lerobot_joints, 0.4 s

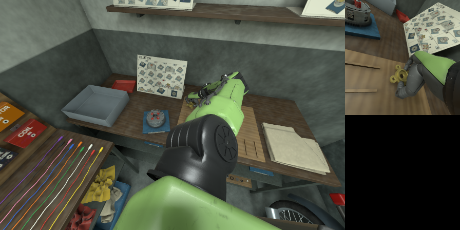R joints -52 74 51 30 86, 199 -703 35, 0 0 -100, 97 -26 0, 24, tips 16 20 107, 17 72 108, 6 45 62, -10 43 56. Torso joints 811. Base. Head -66 52. Camera 80 -69 709, 25 -56 -79, -91 -41 0
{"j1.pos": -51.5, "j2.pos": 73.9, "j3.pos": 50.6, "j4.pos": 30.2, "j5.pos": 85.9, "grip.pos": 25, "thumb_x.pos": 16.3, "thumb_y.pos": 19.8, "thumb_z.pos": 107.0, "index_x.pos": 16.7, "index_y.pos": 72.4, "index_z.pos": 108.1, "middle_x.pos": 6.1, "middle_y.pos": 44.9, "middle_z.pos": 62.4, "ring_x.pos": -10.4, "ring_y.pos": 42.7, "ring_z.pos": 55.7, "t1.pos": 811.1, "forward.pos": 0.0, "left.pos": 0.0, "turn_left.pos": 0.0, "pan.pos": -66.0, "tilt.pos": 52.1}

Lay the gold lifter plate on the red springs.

{"j1.pos": -51.6, "j2.pos": 73.9, "j3.pos": 50.7, "j4.pos": 30.0, "j5.pos": 85.9, "grip.pos": 9, "thumb_x.pos": 16.8, "thumb_y.pos": 24.7, "thumb_z.pos": 105.5, "index_x.pos": 17.6, "index_y.pos": 67.2, "index_z.pos": 106.3, "middle_x.pos": 6.1, "middle_y.pos": 45.0, "middle_z.pos": 62.3, "ring_x.pos": -10.6, "ring_y.pos": 42.0, "ring_z.pos": 56.5, "t1.pos": 813.1, "forward.pos": 0.1, "left.pos": 0.0, "turn_left.pos": 0.0, "pan.pos": -66.0, "tilt.pos": 52.1}
